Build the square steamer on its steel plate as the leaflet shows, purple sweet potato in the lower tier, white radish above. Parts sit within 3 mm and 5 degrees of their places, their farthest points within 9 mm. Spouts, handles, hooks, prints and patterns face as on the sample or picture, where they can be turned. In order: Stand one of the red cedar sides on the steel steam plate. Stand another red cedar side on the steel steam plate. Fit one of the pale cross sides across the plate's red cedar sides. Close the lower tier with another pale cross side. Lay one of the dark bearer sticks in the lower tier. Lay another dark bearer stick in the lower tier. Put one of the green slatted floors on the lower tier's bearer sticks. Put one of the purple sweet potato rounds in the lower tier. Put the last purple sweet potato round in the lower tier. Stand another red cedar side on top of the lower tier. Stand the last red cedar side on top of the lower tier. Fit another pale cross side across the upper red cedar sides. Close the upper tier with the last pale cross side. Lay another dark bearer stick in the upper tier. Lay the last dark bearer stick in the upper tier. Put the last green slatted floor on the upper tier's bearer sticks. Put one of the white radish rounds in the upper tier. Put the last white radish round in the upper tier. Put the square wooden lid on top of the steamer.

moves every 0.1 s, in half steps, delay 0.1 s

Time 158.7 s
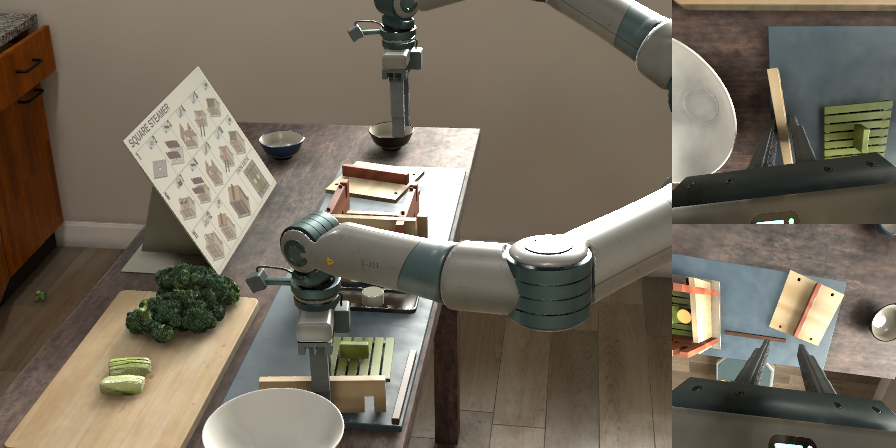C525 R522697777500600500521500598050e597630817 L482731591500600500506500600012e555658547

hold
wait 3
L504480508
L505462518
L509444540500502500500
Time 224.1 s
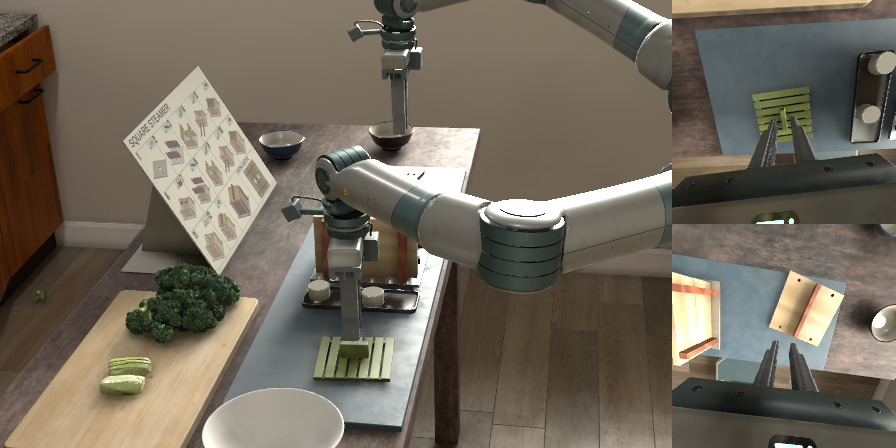C525 R522698777500600500521500598020e597631817 L494720623500600500511500599023e548650557

hold
L504508501
L506518499
L506528499
L503530499e494512506
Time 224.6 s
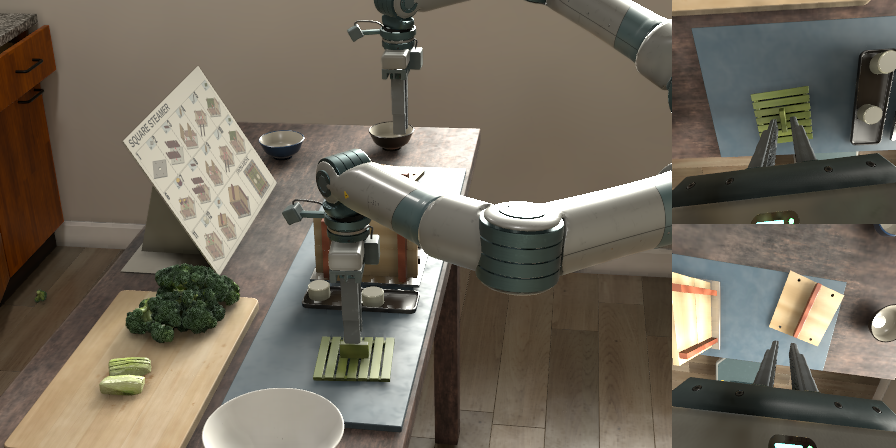C525 R522698777500600500521500598020e597631817 L494723623500600500511500599023e548652556

L503530499e494512506
L502528501e497506505
L503524499e498508503
L503516499e498506503
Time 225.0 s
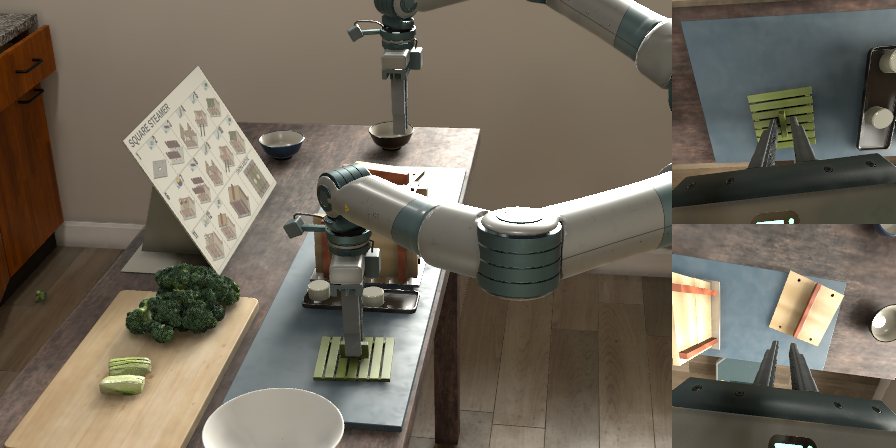C525 R522698777500600500521500598020e597632817 L494728623500600500511500599023e548653557

L502506501e495510504
Le494508506
hold
L503500499500500500477
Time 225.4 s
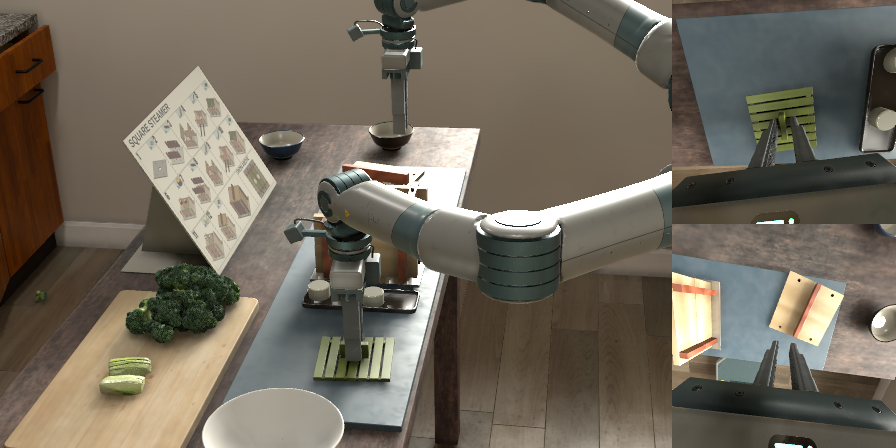C525 R522697777500600500521500598020e597630817 L494729623500600500511500599023e548654557

hold
hold
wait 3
L502478501
L502458504
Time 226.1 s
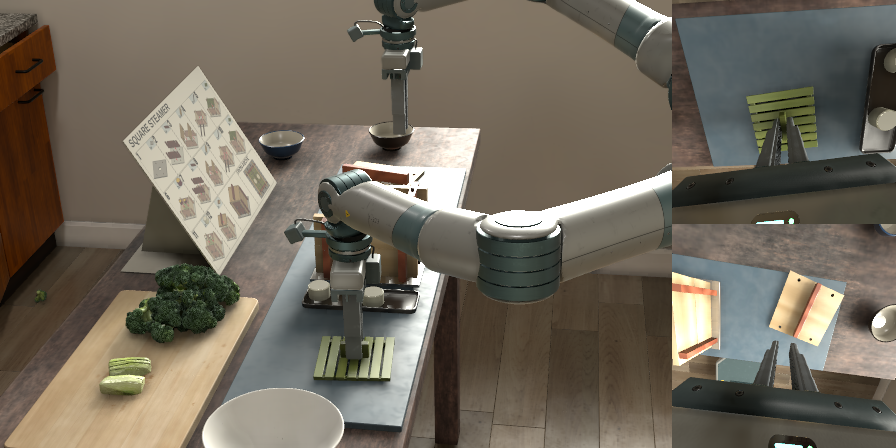C525 R522698777500600500521500598020e597631817 L494729623500600500511500599010e548654556

L503430514
L507412526
L508400549500502500500
L512400571e474450553
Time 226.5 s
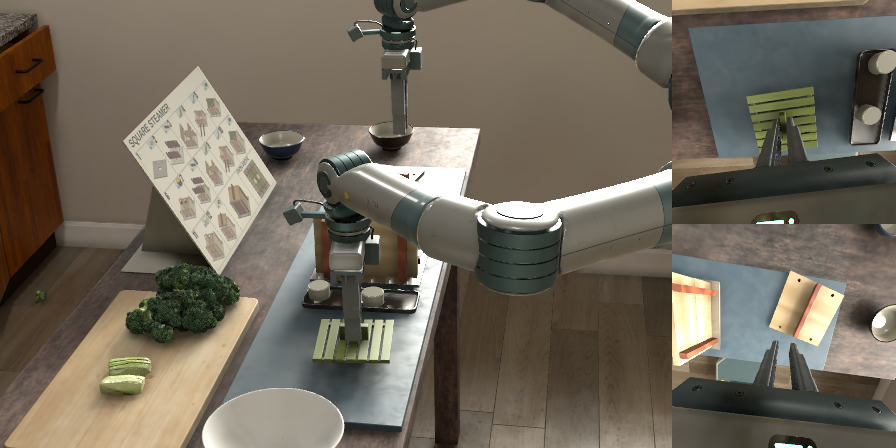C525 R522698777500600500521500598020e597631817 L494718625500600500511500599010e547649559

L514408594500504500500e466448571
L515422607500504500500e464448582
L517438618500504500500
L518450623500504500500
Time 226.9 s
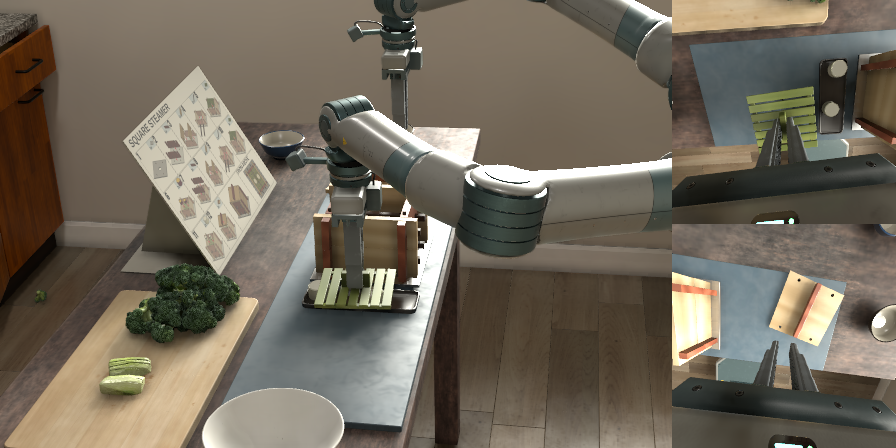C525 R522698777500600500521500598020e597631817 L496703642500600500513500599010e541640571

L519460626500504500500
L519466629502504501500e466476607
L520472632502504501500e470478612
L520474632502504501500e475478616
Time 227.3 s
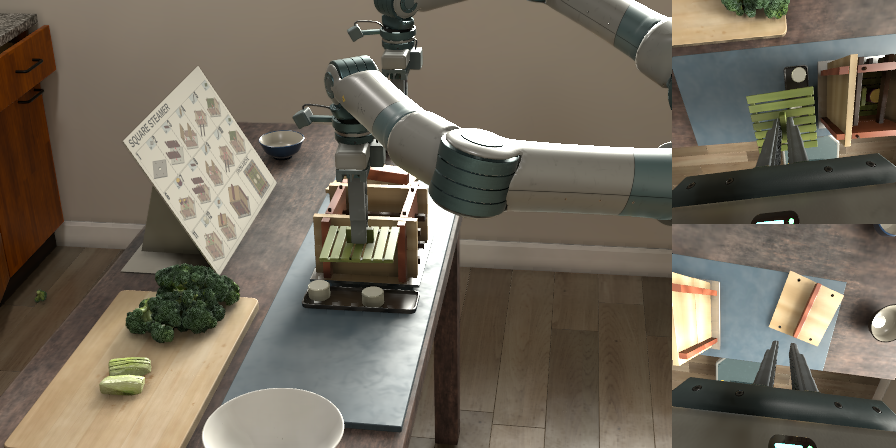C525 R522698777500600500521500598020e597630817 L499696664500600500516500599010e535635589

L520474632502506501500e479484621
L519474629e484484624
L518476628502504501500e489488623
L518482623502504501500e495490622
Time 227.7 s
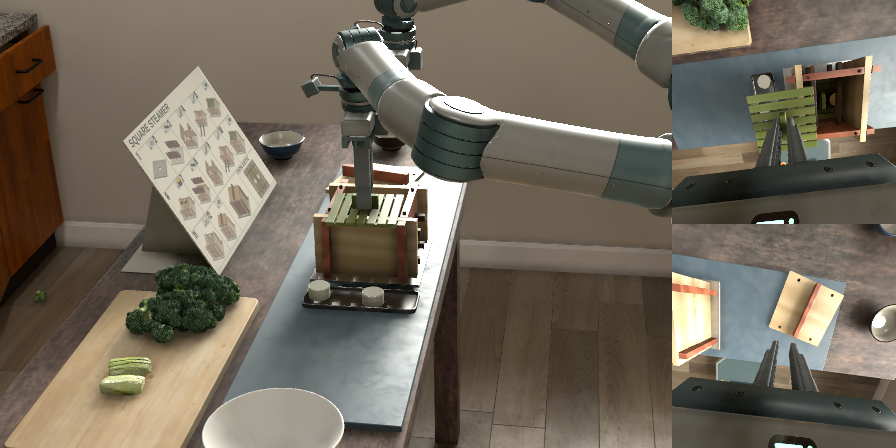C525 R522698777500600500521500598020e597630817 L502692687500600500519500598010e532631610

L517496608
L514512587502504501500
L509526554
L505532528
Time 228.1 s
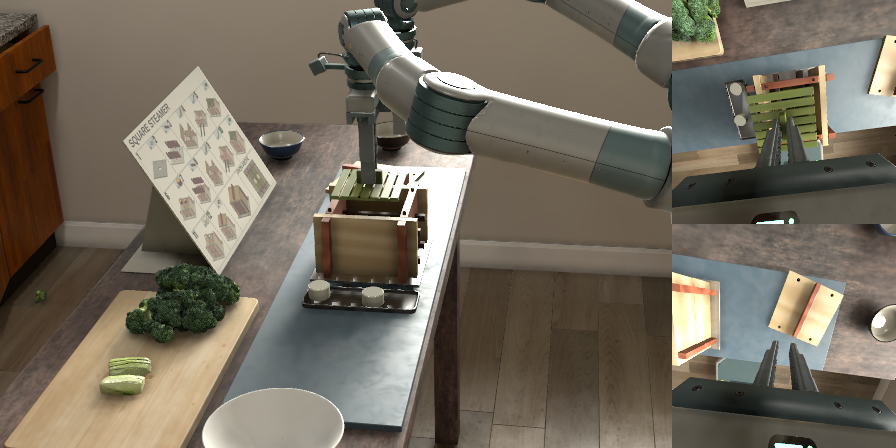C525 R522698778500600500521500598020e597631817 L504692705500600500521500598010e532632625

L503524509
hold
hold
hold
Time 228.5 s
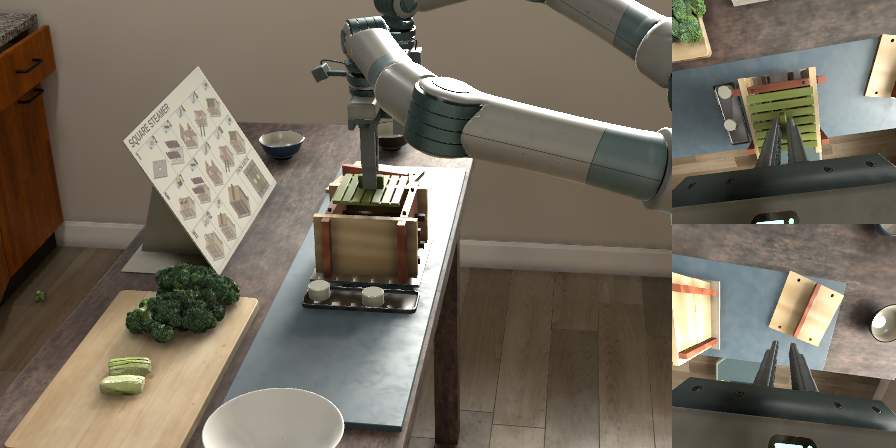C525 R522698777500600500521500598020e597630817 L505696708500600501521500598010e531634626

L502498497
hold
L502498494
L502498494
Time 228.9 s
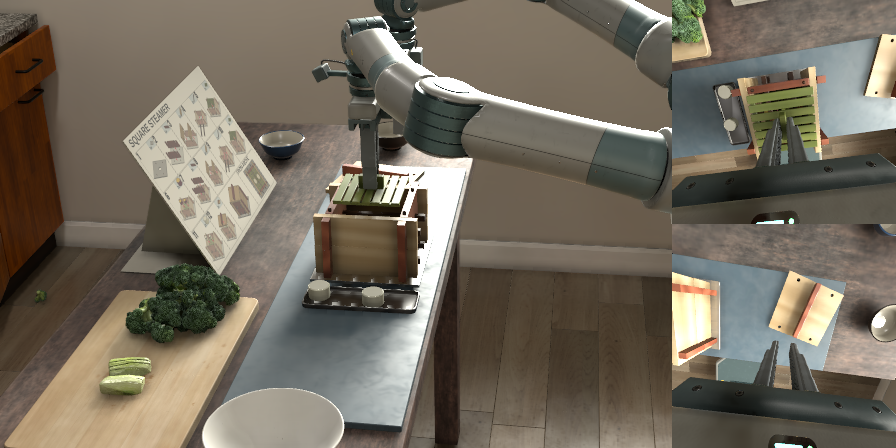C525 R522698777500600500521500598020e597631817 L505696708500600500521500598010e531634626

L502498494
hold
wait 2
L502500497
L501502498
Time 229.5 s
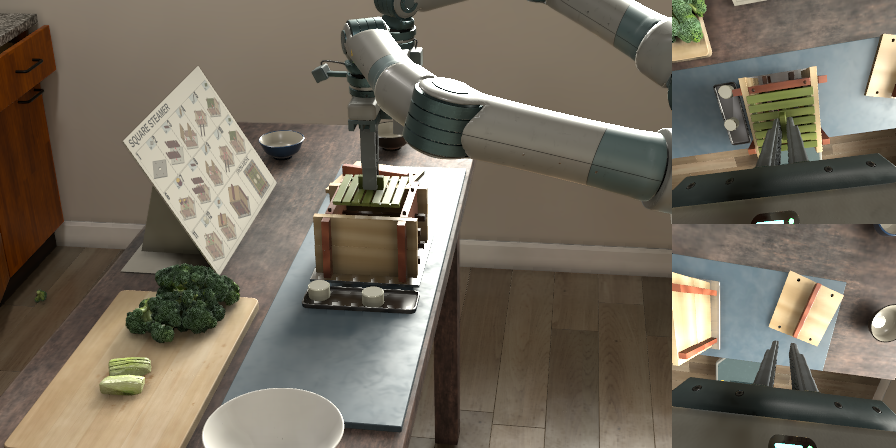C525 R522698777500600500521500598020e597631817 L505696707500600500521500598010e531634626

L501504498
L501508498
L501510498
L502512497
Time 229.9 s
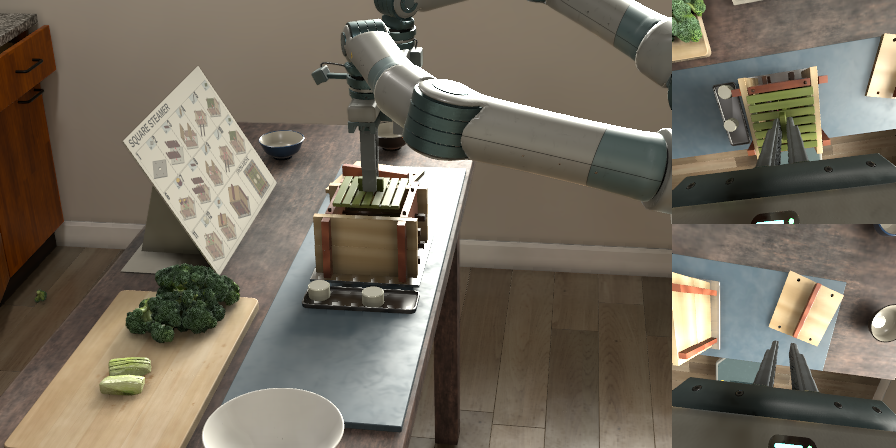C525 R522698777500600500521500598020e597631817 L504698707500600500521500598010e531635626

L502512497
L502512497
L501512498
L501512498
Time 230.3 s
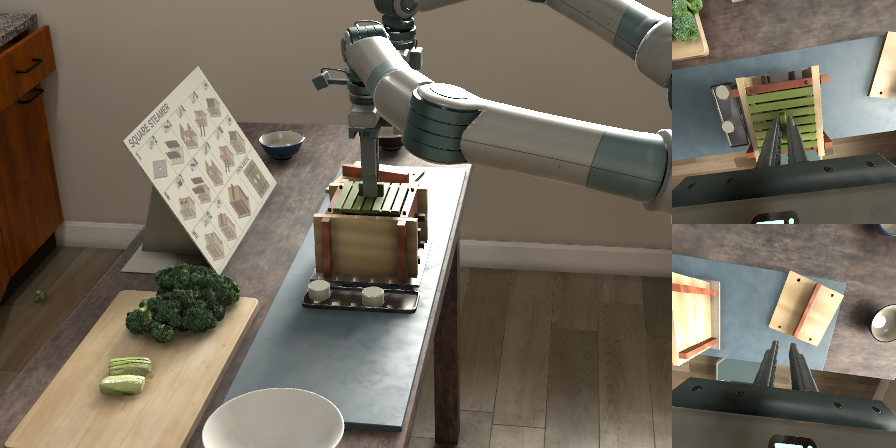C525 R522698777500600500521500598020e597631817 L505700707500600500521500598010e531636626

L503512499e499504504
L504512498
L502512497
L502512497
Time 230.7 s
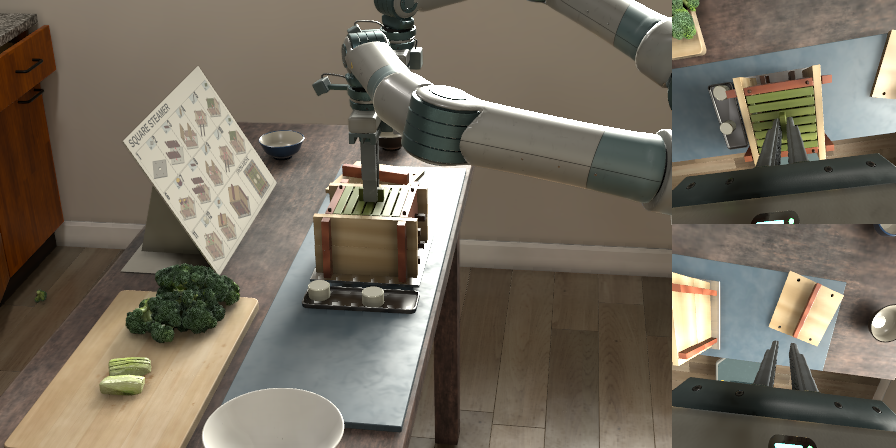C525 R522698777500600500521500598020e597630817 L505702708500600500521500598010e530637626

L501512498
L501512498
L501512498
L502512497
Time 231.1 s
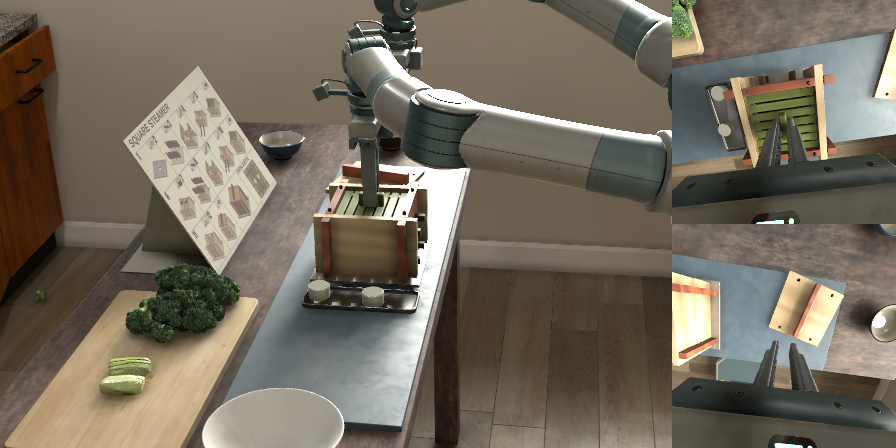C525 R522698777500600500521500598020e597630817 L504705708500600500521500598010e530638626

L502512497
L502512497
L502512497
L502512497
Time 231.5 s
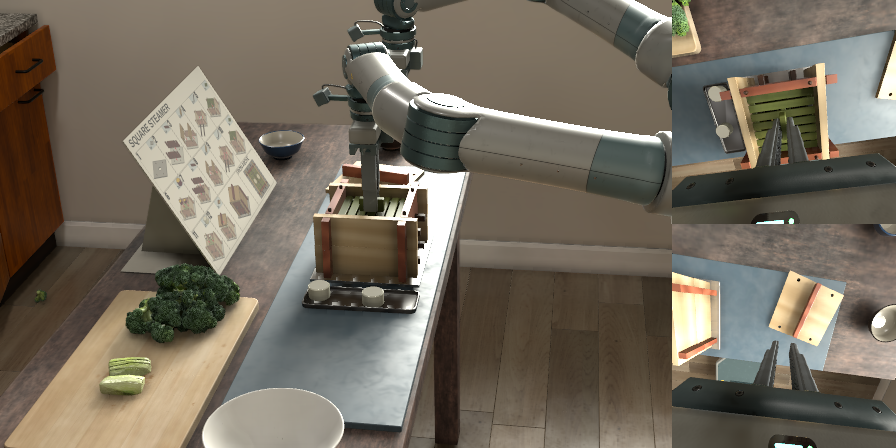C525 R522698777500600500521500598020e597630817 L505707707500600500521500598010e530640625

L501512498
L501512498
L501512498
hold
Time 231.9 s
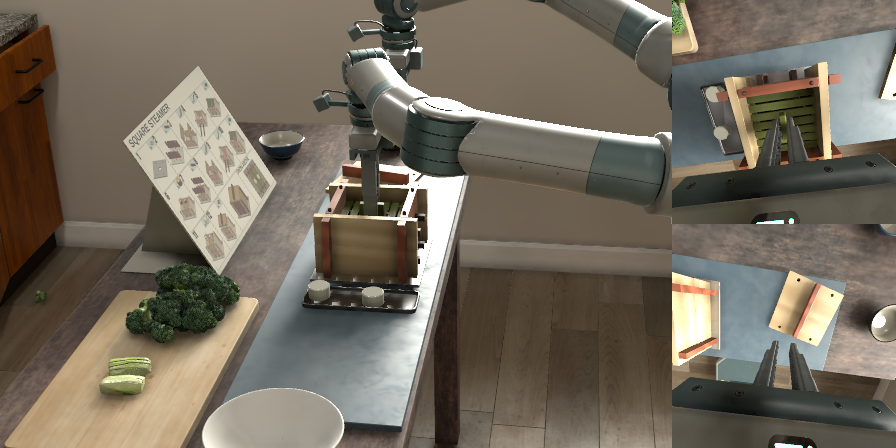C525 R522698777500600500521500598020e597630817 L504710708500600500521500598010e529641625

hold
hold
L502498497500500500510
hold
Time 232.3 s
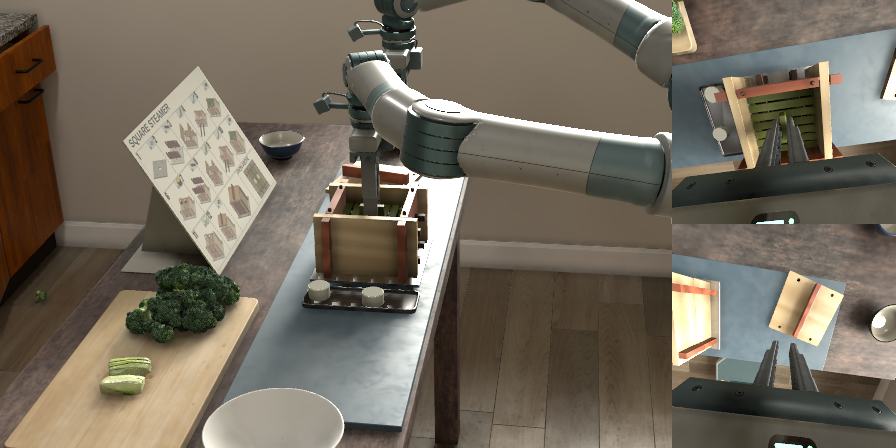C525 R522698777500600500521500598020e597630817 L504710707500600500521500598020e529642625

hold
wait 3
L501476498
L502454497
L502426494500496500500e509460504
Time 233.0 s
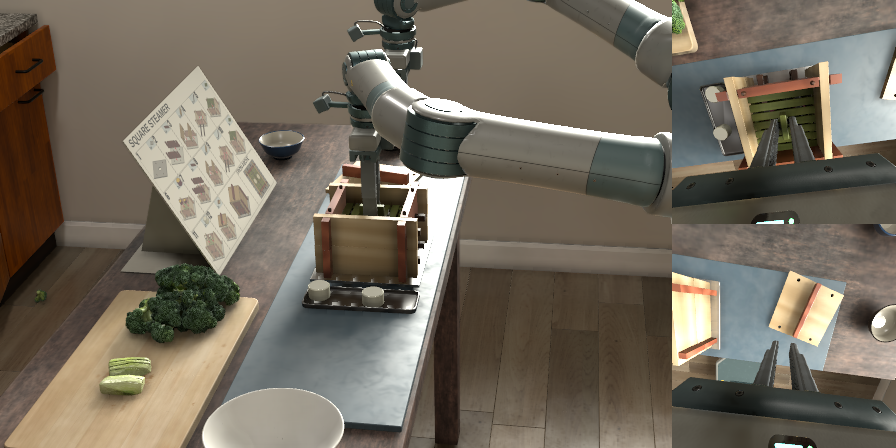C525 R522698777500600500521500598020e597630817 L504708707500600500521500598020e530640625

L502416482500492500500e511454495
L501432460500480500500e509460472
L500462435500468500529
L497490418500458500500
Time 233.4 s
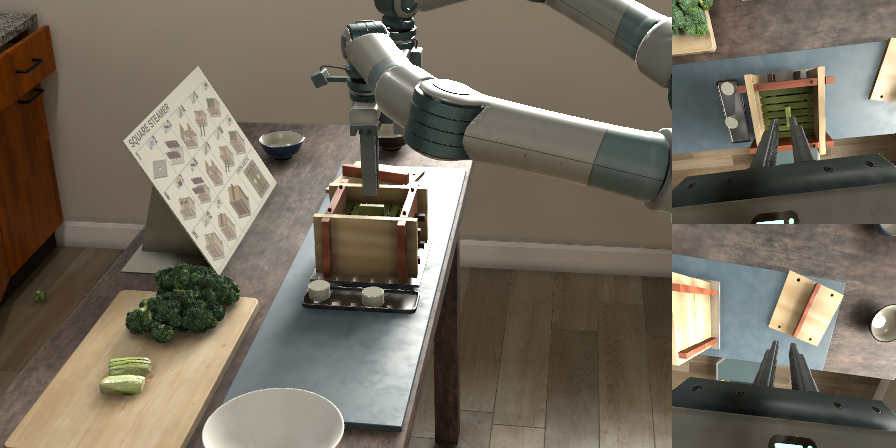C525 R522698778500600500521500598020e597631817 L504696702499600500511500599028e531633621

L496504413500454500500
L496510413500454500500
L499510412498454499500e506502427
L501510413498454499500e509500426
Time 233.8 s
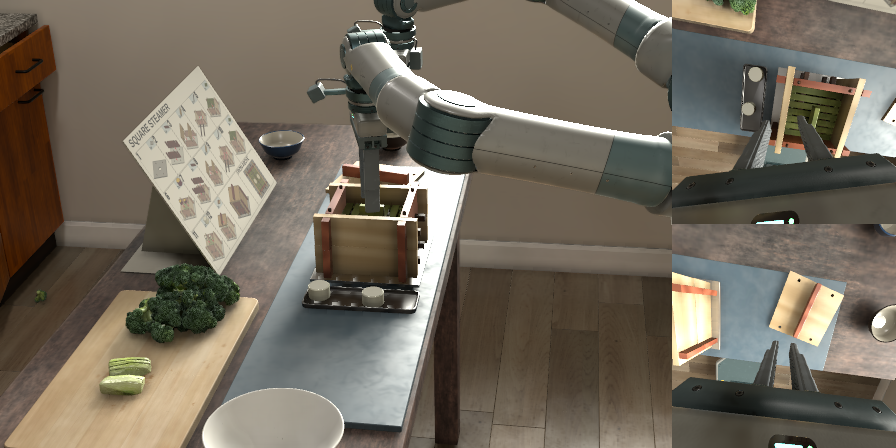C525 R522698777500600500521500598020e597631817 L503698687499600500483500599049e532633606

L501510413498454499500e510504427
L498514414500454500500e512508429
L497524416501456498500e512516429
L498548428501464498500e509524441
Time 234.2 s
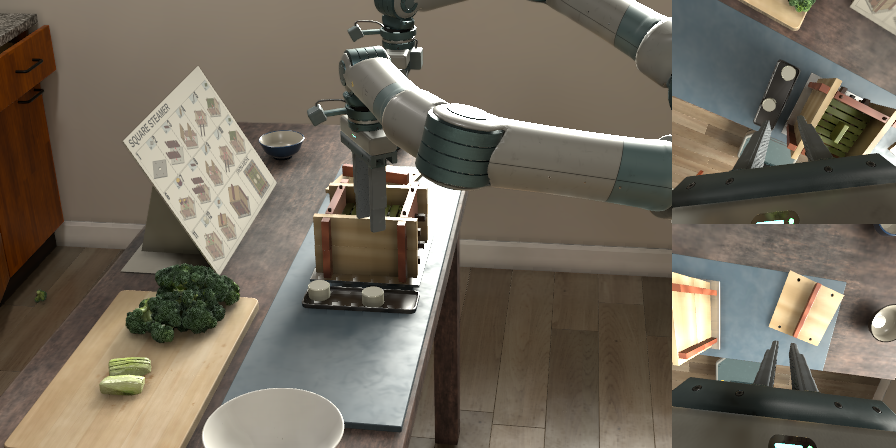C525 R522698777500600500521500598020e597631817 L503700673500600500457500590049e534634593

L500572447500472500500
L501590469
L502590487
L502576497
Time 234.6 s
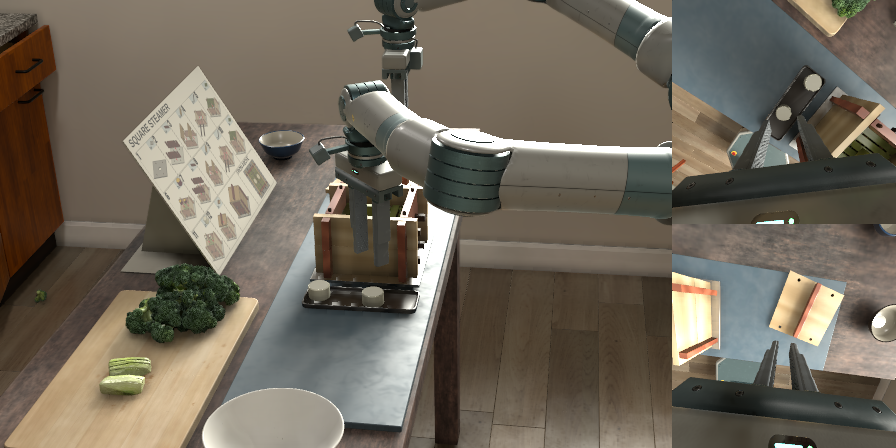C525 R522698777500600500521500598020e597631817 L503714666500600500446500584049e534641587

L503558499
L503532499500500500500
L503514499
hold
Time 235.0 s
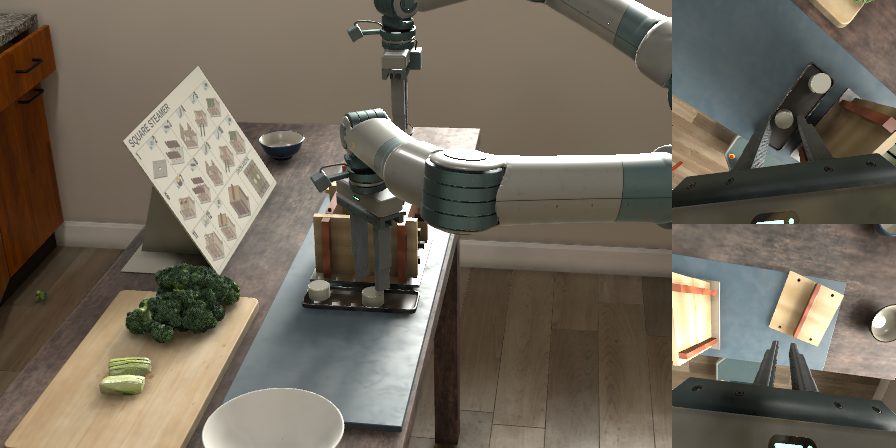C525 R522698777500600500521500598020e597630817 L503722666500600500446500584049e534645587

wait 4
L502498501
hold
hold
hold
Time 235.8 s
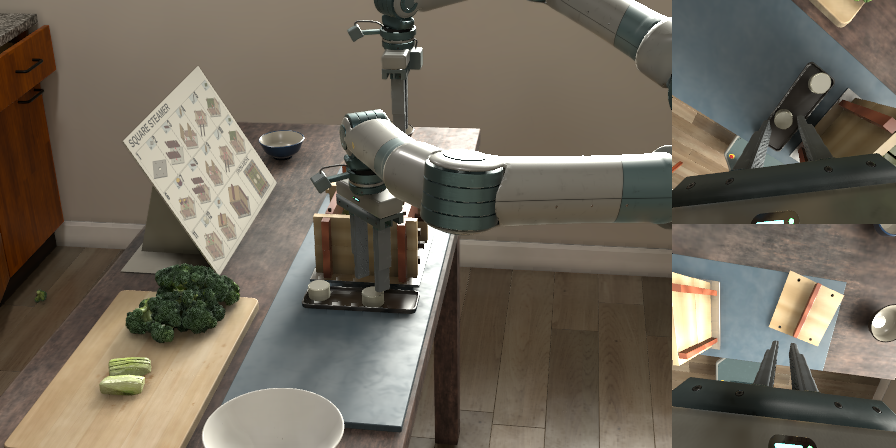C525 R522698777500600500521500598020e597631817 L503722666500600500446500584049e533645587

L501508498
L502518497
L502528497e497512505
L502530497
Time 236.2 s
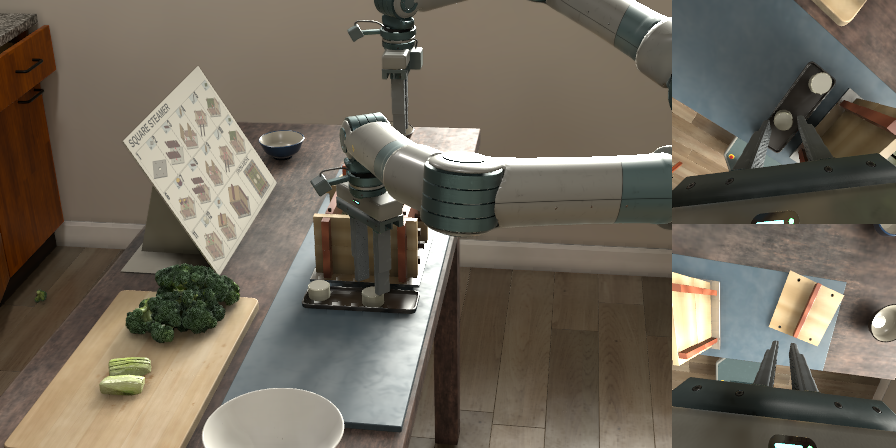C525 R522698777500600500521500598020e597631817 L503725666500600500446500584049e533647587

L503526499
L503522499
hold
hold
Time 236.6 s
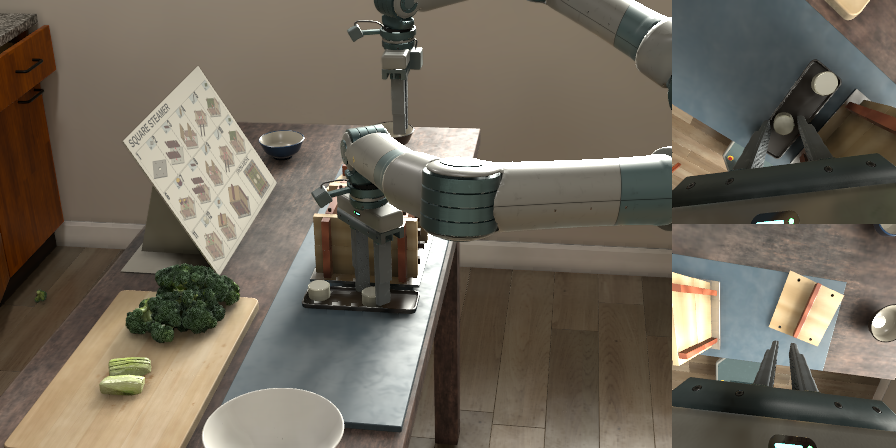C525 R522698777500600500521500598020e597631817 L503729666500600500446500584049e533648587

hold
L501498498500500500485
hold
hold
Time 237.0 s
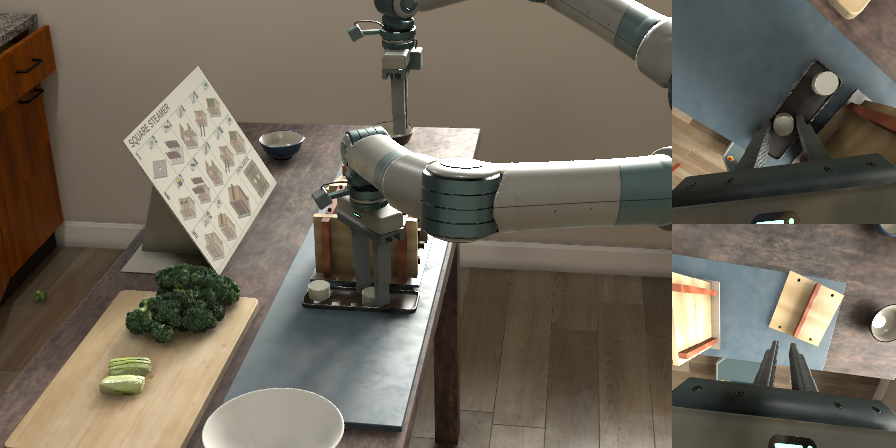C525 R522698777500600500521500598020e597631817 L503729666500600500446500584036e533648587

hold
hold
L503498499500500500497
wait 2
L503482499
L502462501
L501436503502498501500
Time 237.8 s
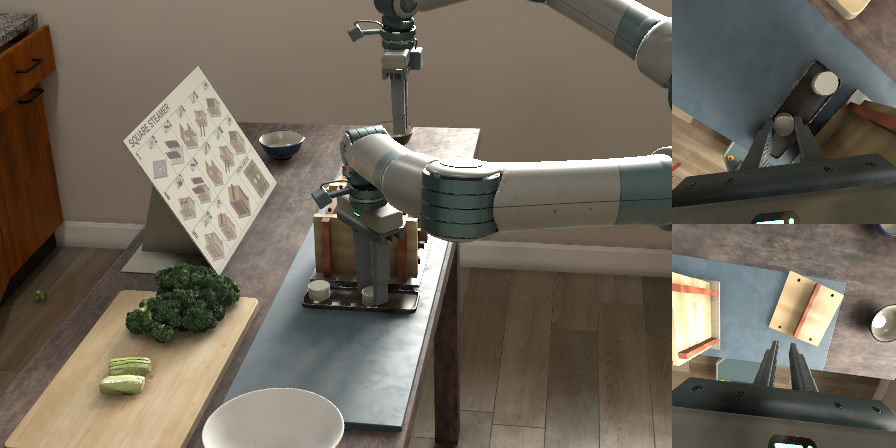C525 R522698777500600500521500598020e597631817 L503727666500600500446500584036e533647587

L501418506500496500500
L504402512500492500500e505450513
L504392522500490500500e504438529
L506388538500482500500
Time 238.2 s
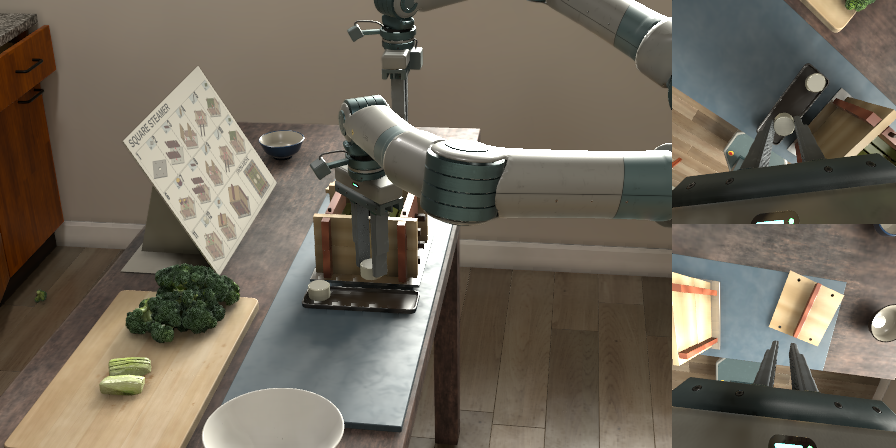C525 R522698777500600500521500598020e597630817 L503712668500600500443500582036e534639589

L507392553500476500500
L508410573500468500500
L509430586500462500500
L509458593500458500500e494470595
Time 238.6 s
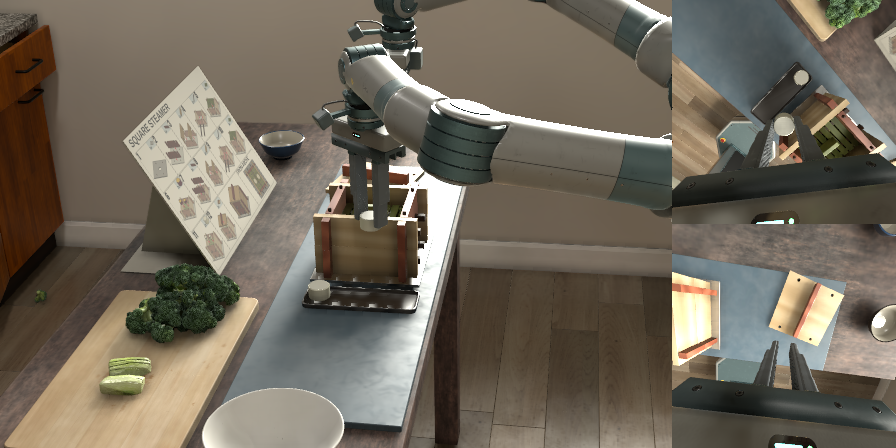C525 R522698777500600500521500598020e597630817 L504695679500600500429500571036e534630600

L508478595500456500500e496478596
L510494596500456500500e497486597
L508502595500456500500
L510504596502456501500
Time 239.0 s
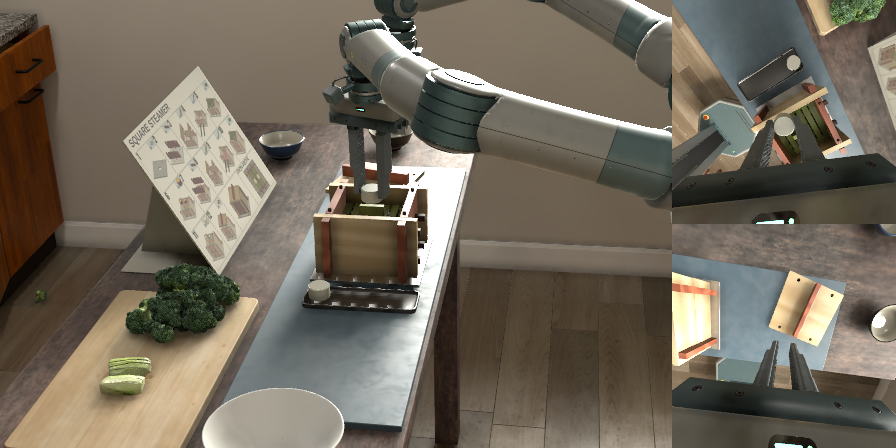C525 R522698777500600500521500598020e597631817 L505693696501600500413501550036e534626616

L509506593502458501500
L509512586502462501500
L508516573502466501500e504506583
L506522552502476501500e504508558
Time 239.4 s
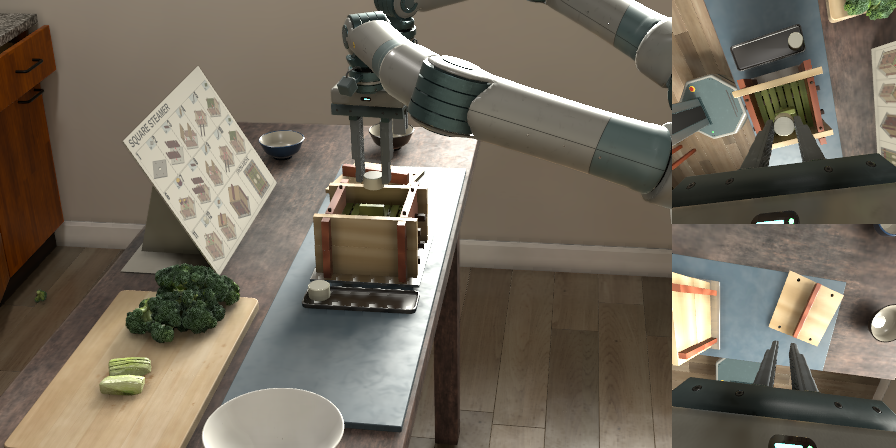C525 R522698777500600500521500598020e597630817 L506695712501600500404501528036e534627631

L503522528501486503500e501512534
L503518509e497516519
L502508501502498501500e497512508
hold
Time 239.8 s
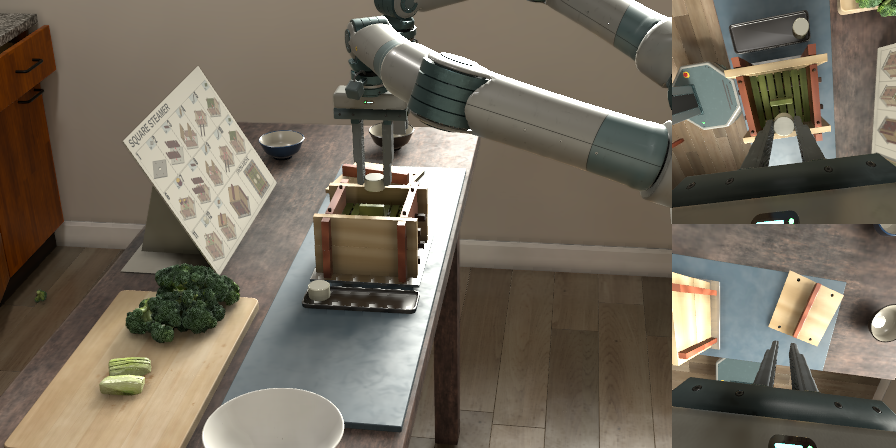C525 R522698777500600500521500598020e597630817 L506699716500600500402500521036e534628635

hold
L502498497500500500500
hold
L502500497
L501502496500498500500
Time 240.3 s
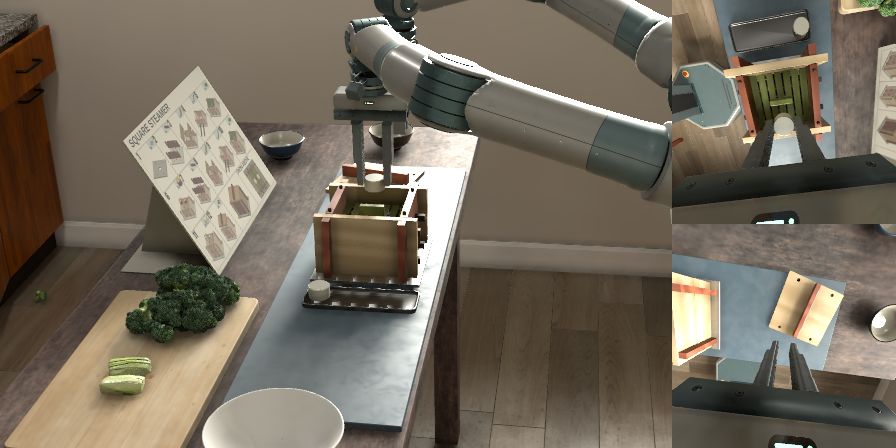C525 R522698777500600500521500598020e597631817 L506699716500600500402500521036e534628635

L501512496
L501522496
L502532497
L501536498
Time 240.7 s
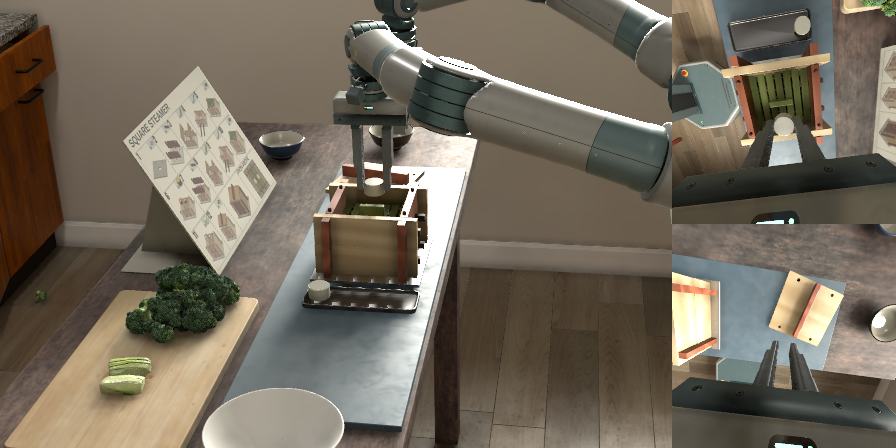C525 R522698777500600500521500598020e597631817 L506702716500600500402500520036e534630635

L501536498
L501530498
L502522497
L502516497
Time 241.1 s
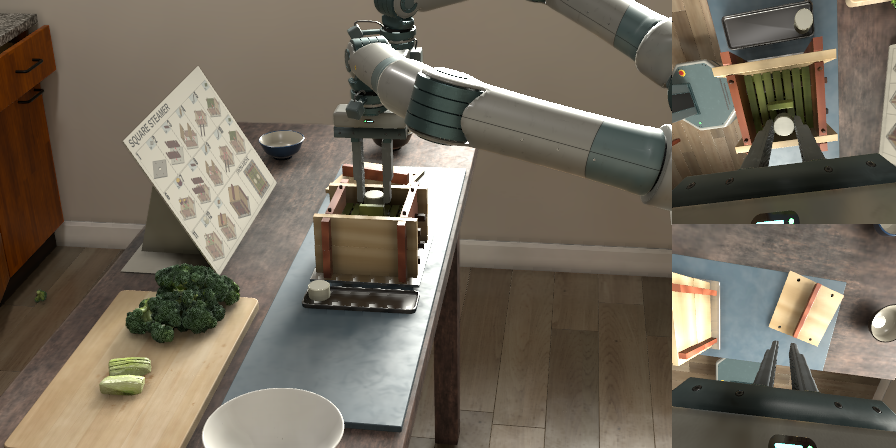C525 R522698777500600500521500598020e597631817 L506708716500600500402500520036e532633635

hold
hold
hold
L504498498500500500510
hold
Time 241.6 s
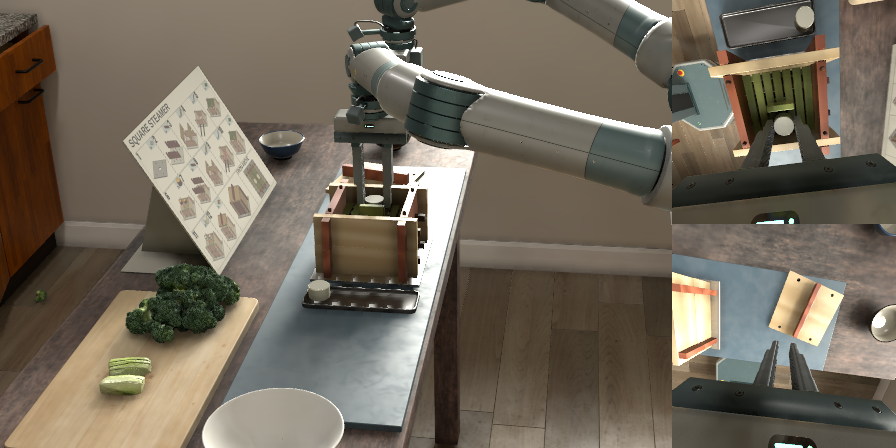C525 R522698777500600500521500598020e597631817 L506709716500600500402500520036e532634635

hold
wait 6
L501498496
hold
hold
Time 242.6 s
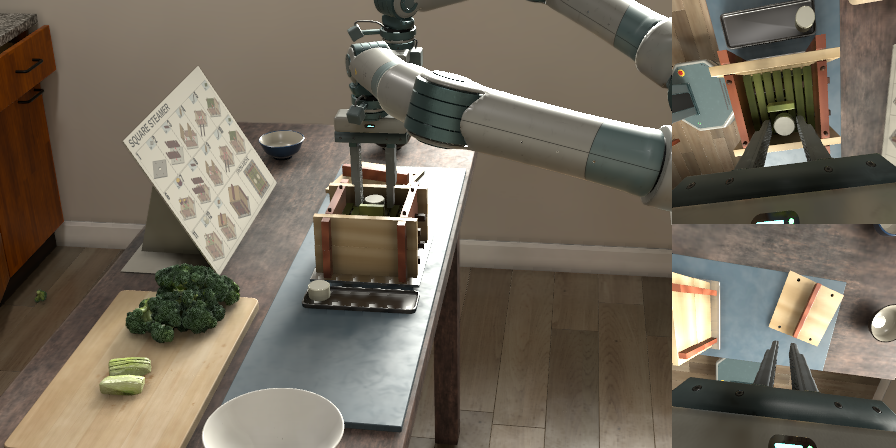C525 R522698777500600500521500598020e597631817 L506709716500600500402500520046e532634635

hold
L502476497e504486505
L500452493
L486434471
L469438443
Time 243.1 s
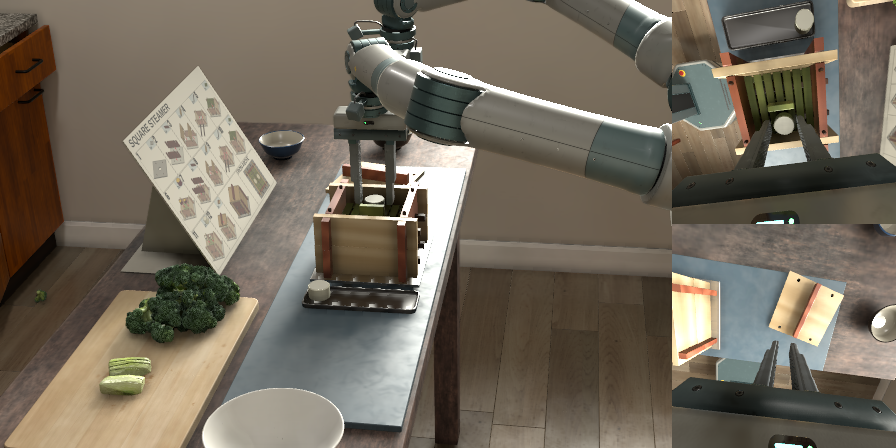C525 R522698777500600500521500598020e597630817 L506705715500600500402500520046e533630634

L447454414
L435472393500500500503e496498427
L429486384e495504425
L430492383e497508426
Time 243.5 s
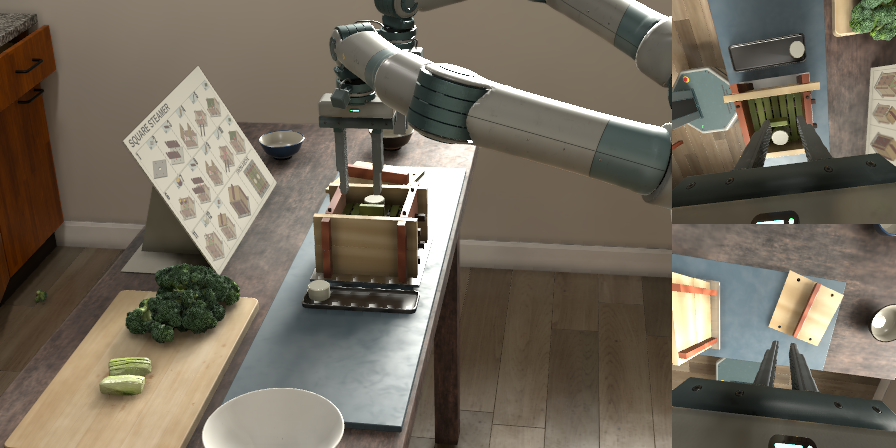C525 R522698777500600500521500598020e597631817 L497697701500600500402500520049e533629621

L431504384e495516432
L434520388e495526436
L442552403e493540447
L455580424e489554459
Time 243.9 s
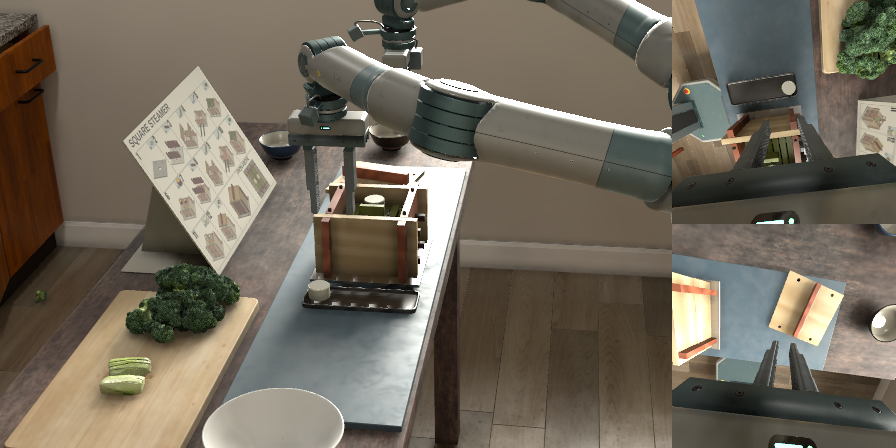C525 R522698777500600500521500598020e597630817 L485699681500600500402500520049e532632609

L475598454500502500500e488560475
L488598478e487554494
L499582494e490548500
L503562499e491538506
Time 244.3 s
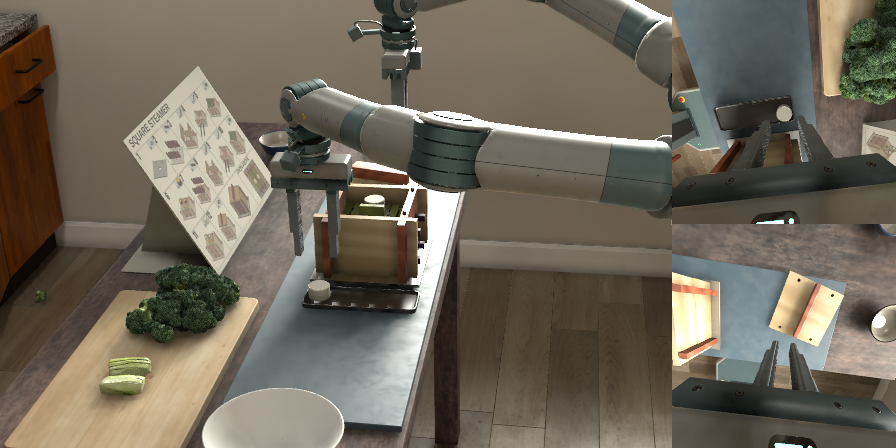C525 R522698777500600500521500598020e597630817 L480715674500600500402500521049e530641605

L503536499
hold
hold
hold
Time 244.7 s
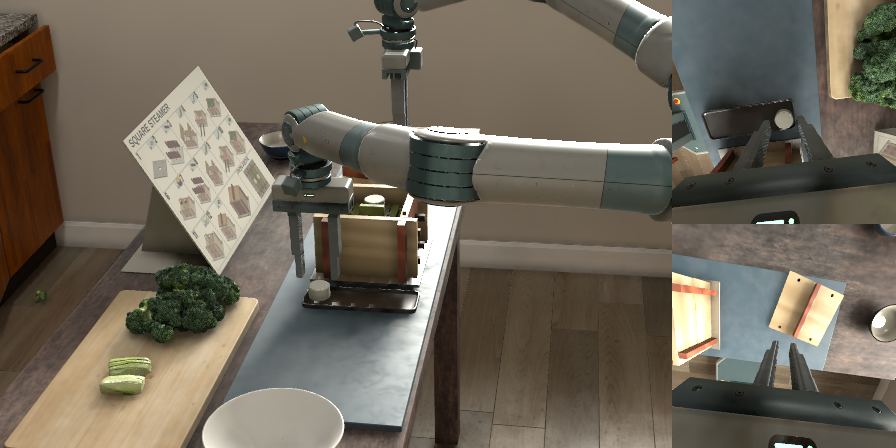C525 R522698777500600500521500598020e597630817 L480722674500600500402500521049e530644605

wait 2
L501508498
L501518498
L501528498
L503532499
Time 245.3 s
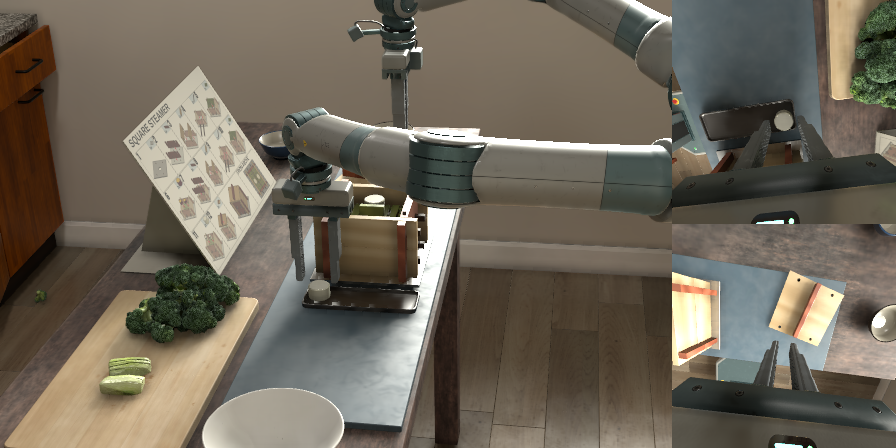C525 R522698777500600500521500598020e597630817 L480725674500600500402500521049e529645605

L503528499
L503522499
hold
L502506497
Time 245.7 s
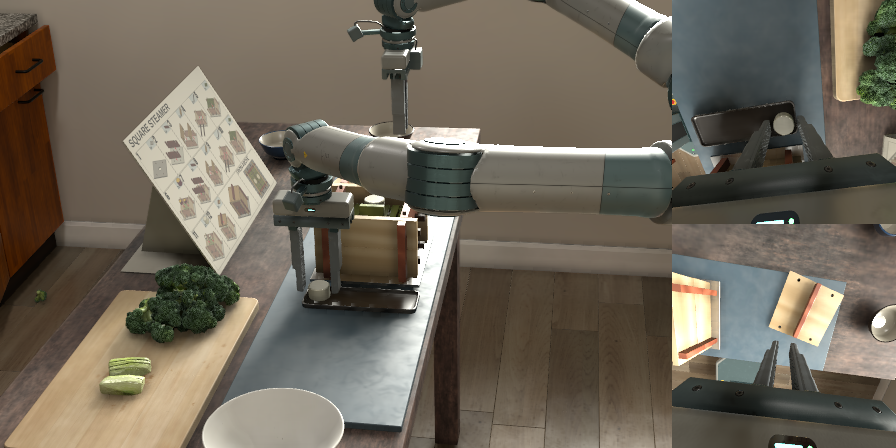C525 R522698777500600500521500598020e597630817 L480729674500600500402500521049e529648605

hold
L502498497500500500484
L503498499
hold
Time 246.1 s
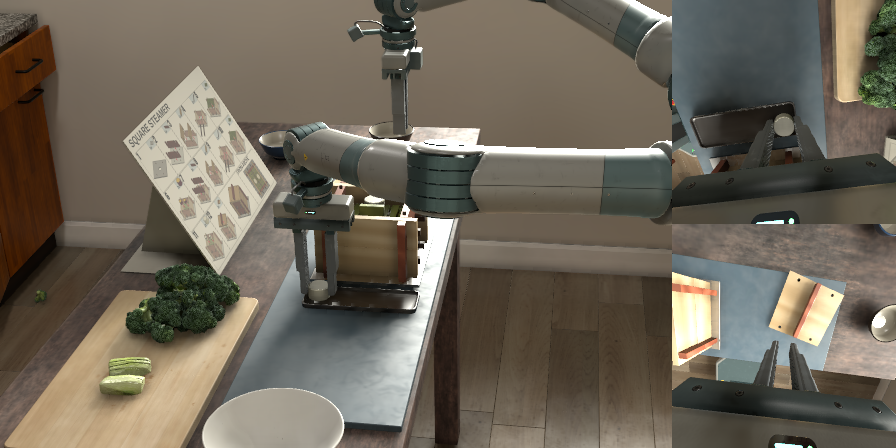C525 R522698777500600500521500598020e597630817 L480729674500600500402500521036e529648605

hold
hold
hold
L501480498
L503460499
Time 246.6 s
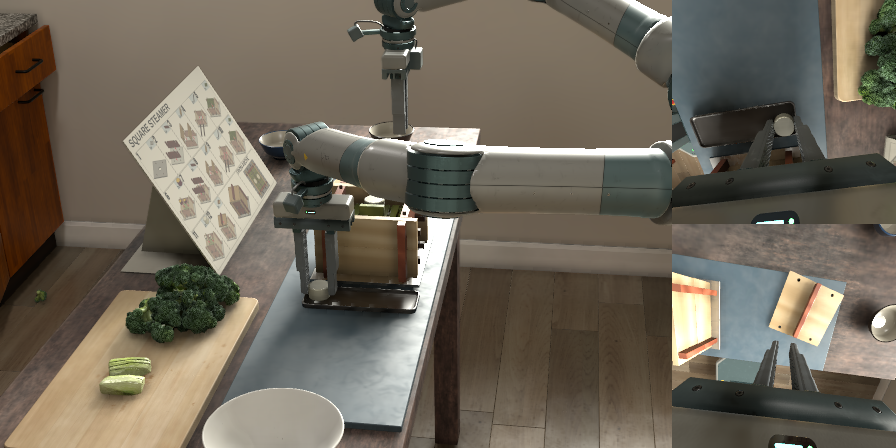C525 R522698777500600500521500598020e597630817 L480729674500600500402500521036e529648605

L503434499e506464506
L506418502
L510398507
L514386512
